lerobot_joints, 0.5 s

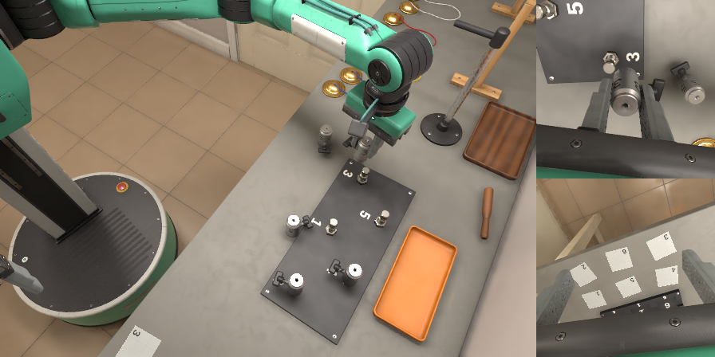R joints 107 28 -87 98 -73 99 -108, 551 -76 240, 0 0 -100, 0 100 0, 110. L joints 84 54 -71 63 81 -102 96, 686 530 118, -1 -1 -100, -100 4 1, 27. Torso joints 579. Camera 845 105 694, -36 36 -86, 72 70 -1
{"right_j1.pos": 107.2, "right_j2.pos": 27.8, "right_j3.pos": -86.6, "right_j4.pos": 98.3, "right_j5.pos": -73.3, "right_j6.pos": 98.9, "right_j7.pos": -107.7, "right_grip.pos": 100, "left_j1.pos": 84.3, "left_j2.pos": 53.9, "left_j3.pos": -70.9, "left_j4.pos": 63.5, "left_j5.pos": 80.8, "left_j6.pos": -101.6, "left_j7.pos": 96.2, "left_grip.pos": 25, "t1.pos": 578.9}

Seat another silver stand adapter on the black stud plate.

{"right_j1.pos": 107.2, "right_j2.pos": 27.8, "right_j3.pos": -86.5, "right_j4.pos": 98.4, "right_j5.pos": -73.3, "right_j6.pos": 98.9, "right_j7.pos": -107.7, "right_grip.pos": 100, "left_j1.pos": 83.1, "left_j2.pos": 50.7, "left_j3.pos": -71.1, "left_j4.pos": 57.9, "left_j5.pos": 79.1, "left_j6.pos": -99.0, "left_j7.pos": 93.6, "left_grip.pos": 0, "t1.pos": 578.9}
